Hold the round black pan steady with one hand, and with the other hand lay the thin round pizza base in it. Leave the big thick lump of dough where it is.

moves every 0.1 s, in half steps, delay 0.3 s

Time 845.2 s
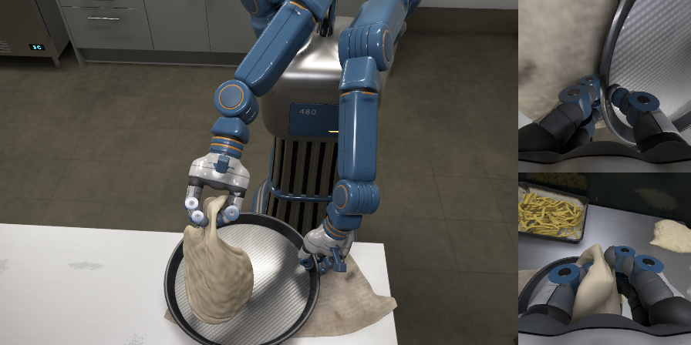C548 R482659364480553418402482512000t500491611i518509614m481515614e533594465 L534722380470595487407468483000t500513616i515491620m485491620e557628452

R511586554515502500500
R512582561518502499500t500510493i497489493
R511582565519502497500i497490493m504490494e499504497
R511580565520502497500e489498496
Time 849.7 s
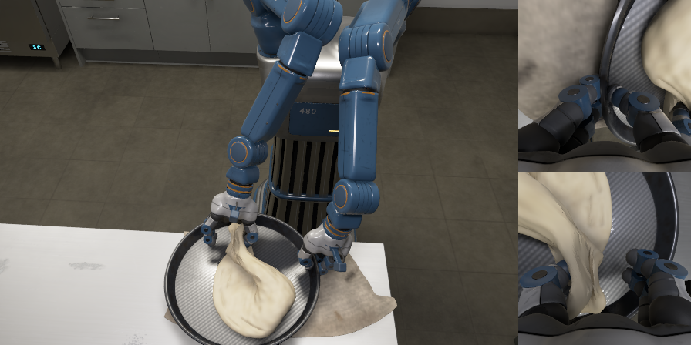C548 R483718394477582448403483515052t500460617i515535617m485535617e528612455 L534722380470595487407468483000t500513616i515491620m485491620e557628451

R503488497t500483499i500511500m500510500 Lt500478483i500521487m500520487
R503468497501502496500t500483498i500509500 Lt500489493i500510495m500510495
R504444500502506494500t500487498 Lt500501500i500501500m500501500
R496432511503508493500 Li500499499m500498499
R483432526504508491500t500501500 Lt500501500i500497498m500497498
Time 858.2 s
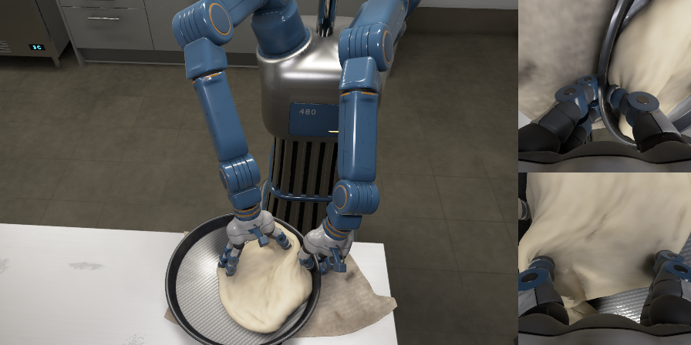C548 R500720385515594469408503462114t500426614i515570617m485578614e473618457 L534722380471595487407469483000t500511615i515491619m485492619e558628451

Rt500503501m500494503
Rt500503501m500493503
Rt500503502m500493503
Rt500503502
Rt500504502m500494503
Rm500494503
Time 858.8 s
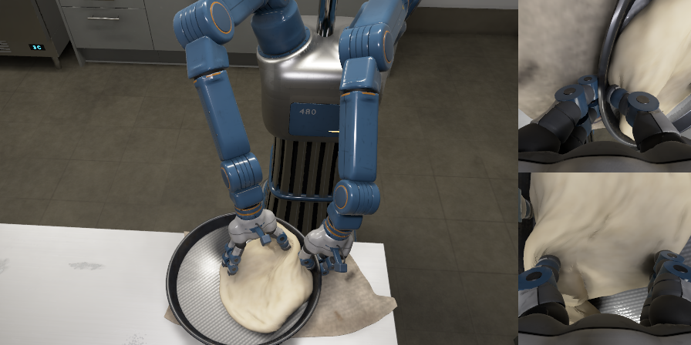C548 R501720385516594469408503462114t500434617i515570617m484573616e474617457 L534722380471595487406469483000t500511615i515491619m485492619e558628451

R501496503t500503501
R497486501m500493503 Li500519487
R493468501 Lt500483487i500515490m500514490
R488446502m501500500 Lt500497495i500502496m500501496
R485432505t500494498m500503498 Lt500512500i500488499m500487498
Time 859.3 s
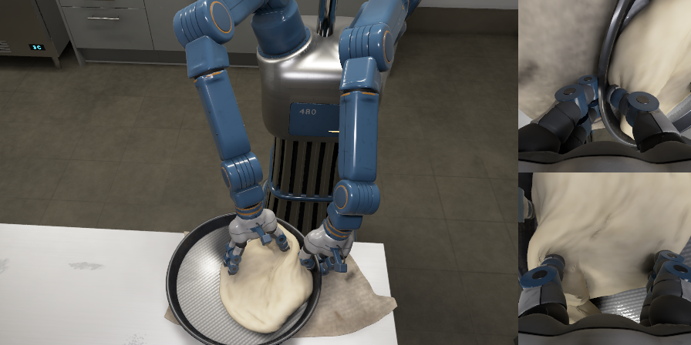C548 R501719386516594469408503462110t500438619i515570617m484571617e474617457 L534722380471595487406469483000t500511615i515491619m485492619e558628451

R481428510t500490497m500504498 Lt500514501i500485500m500484500
R472432521500508500500t500490497e490436530 Lt500517502i500483500m500483501
R462438534497522501500e498424536 Lt500513501i500485498m500488500
R456444545495530502500e500420543 L505494504t500506501i500493499m500494500
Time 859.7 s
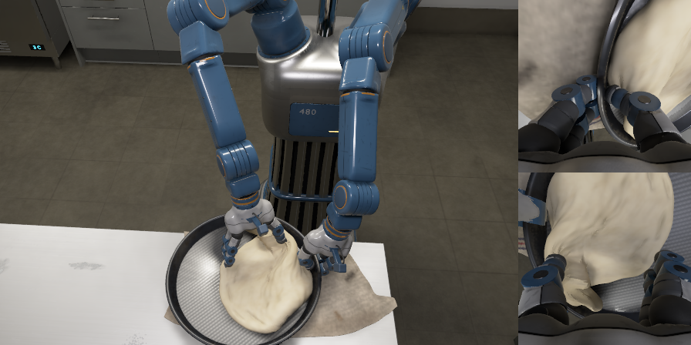C548 R499709386516594469408503462108t500438619i515570617m485567619e471610460 L534722380471595487406469483001t500513614i515489618m485490617e558628451

R451448553495532502500e505420547 L507480505
R447448556496532500500e510422551 L512460507t500499500i500500501
R446448558496532500500e513430553 L520442510
R450452555497530501500e514438551 L526428517i500501500
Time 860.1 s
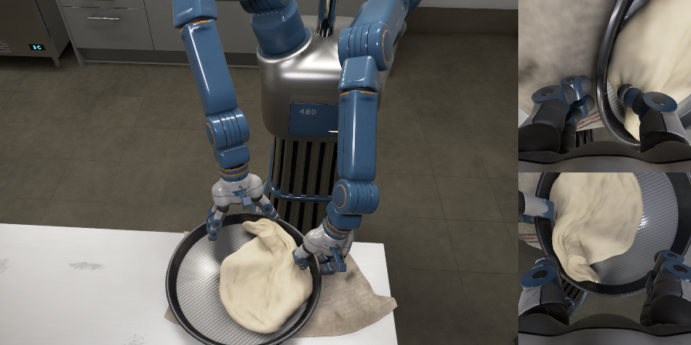C548 R491695393510593465403502475114t500429616i515570617m485570618e469594468 L534721380471595487406469483031t500528616i515474617m485475617e557627452

R455458549497526501500 L532422528
R466468536497520501500 L534422533e504414527
R480478524499514502500 L535426536e508422529
R489488511 L529440531e509438525
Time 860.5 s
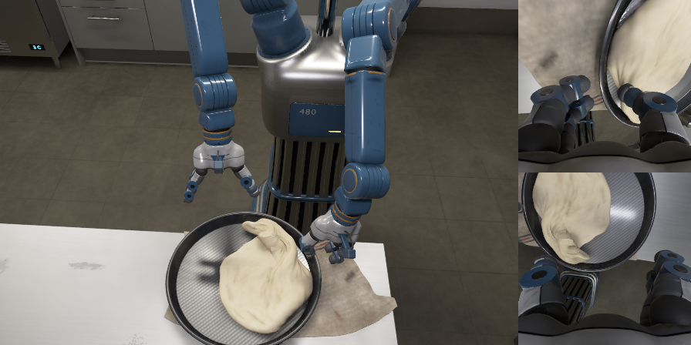C548 R480684405501592461400501499114t500429616i515570617m485570618e472578480 L538709382471595487406469483031t500527616i515474618m485474617e558615454

R497496503500502500500 L520462521
L511480511
hold
hold
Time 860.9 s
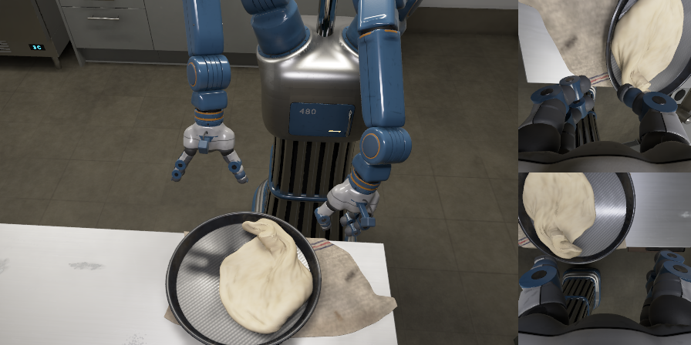C548 R475679411496591460401500510114t500429616i515570617m485570618e474572486 L545694390471595487406469483030t500527616i515474617m485474617e560597460

L500500500
hold
hold
hold
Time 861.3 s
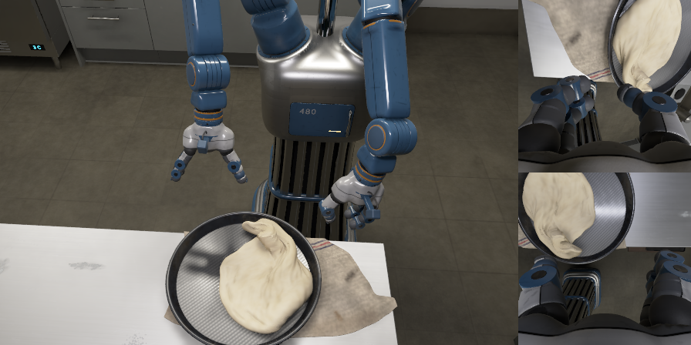C548 R475679411496591460401500510114t500429616i515570617m485570618e474572486 L547691391471595487406469483030t500527616i515474617m485474617e560595461

hold
hold
hold
hold
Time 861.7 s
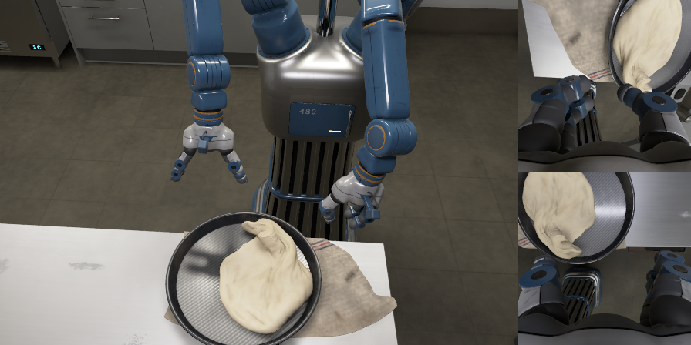C548 R475679411496591460401500510114t500429616i515570617m485570618e474572486 L547691391471595487406469483030t500527616i515474617m485474617e560595461

hold
hold
hold
hold
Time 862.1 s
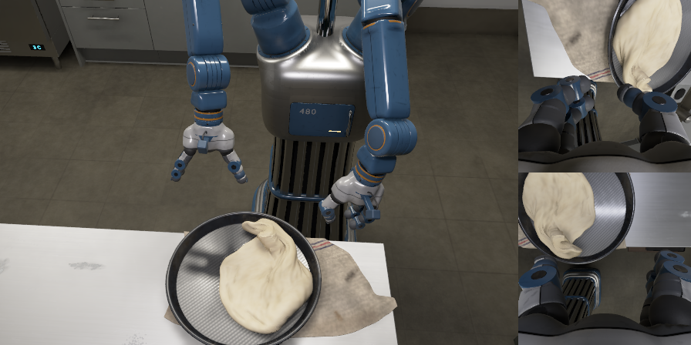C548 R475679411496591460401500510114t500429616i515570617m485570618e474572486 L547691391471595487406469483030t500527616i515474617m485474617e560595461

done
